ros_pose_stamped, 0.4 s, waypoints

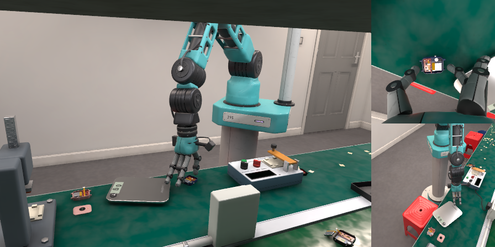R 513 -43 24, 5 11 -99, 98 -22 3, 52, tips 0 -34 122, 19 82 112, 0 33 123, -19 82 112. Camera 1208 226 416, -88 -36 -30, -39 92 3
pose: {position: {x: 0.5132, y: -0.0428, z: 0.0244}, orientation: {x: -0.779, y: -0.624, z: -0.054, w: 0.027}}
gripper: {position: 0.0522}
thumb: {thumb_x: 0.0000, thumb_y: -0.0340, thumb_z: 0.1216}
index: {index_x: 0.0193, index_y: 0.0821, index_z: 0.1121}
middle: {middle_x: 0.0000, middle_y: 0.0330, middle_z: 0.1233}
ring: {ring_x: -0.0193, ring_y: 0.0818, ring_z: 0.1123}

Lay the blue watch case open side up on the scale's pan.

pose: {position: {x: 0.5139, y: -0.0415, z: 0.0148}, orientation: {x: -0.781, y: -0.622, z: -0.054, w: 0.027}}
gripper: {position: 0.0501}
thumb: {thumb_x: 0.0000, thumb_y: -0.0322, thumb_z: 0.1216}
index: {index_x: 0.0193, index_y: 0.0859, index_z: 0.1083}
middle: {middle_x: 0.0000, middle_y: 0.0310, middle_z: 0.1233}
ring: {ring_x: -0.0193, ring_y: 0.0857, ring_z: 0.1084}
